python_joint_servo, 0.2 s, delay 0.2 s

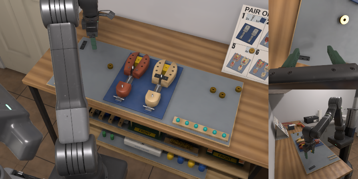R joints -23 49 63 0 69 94, 644 179 85, 0 0 -100, -95 -32 1, 76. Torso joints 453. Base. Camera -282 -285 993, 60 18 -78, 28 -96 0
arm.servo_j([-0.404, 0.847, 1.092, -0.001, 1.207, 1.649])
arm.gripper.move(0.076)
torso.move(0.453)
base.move(0.000, 0.000, 0.000)

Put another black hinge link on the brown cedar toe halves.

arm.servo_j([-0.492, 0.973, 0.915, 0.002, 1.257, 1.986])
